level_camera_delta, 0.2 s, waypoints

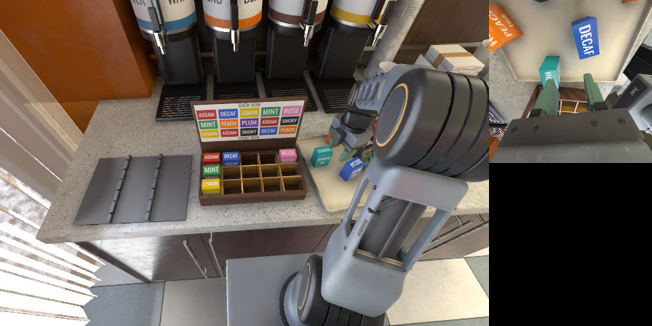R 283 528 445, -1 100 0, 39 0 -92, 43. Base. Head -4 53. Camera 646, 0 80 60, 100 0 0

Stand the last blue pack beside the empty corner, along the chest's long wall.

R549508492500489499500 B500500500
